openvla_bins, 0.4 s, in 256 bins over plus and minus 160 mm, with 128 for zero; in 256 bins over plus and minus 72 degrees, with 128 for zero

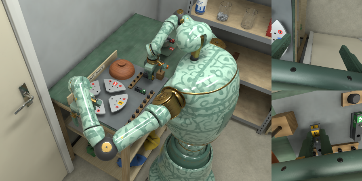R 94 -88 1599, -2 68 74, -47 64 -61, 16. L -242 121 1255, -2 68 73, -58 59 -56, 110. Base. Camera 1178, 2 -68 -74

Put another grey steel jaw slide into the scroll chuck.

130 64 92 129 92 89 0 128 128 128 128 128 128 255 128 128 128
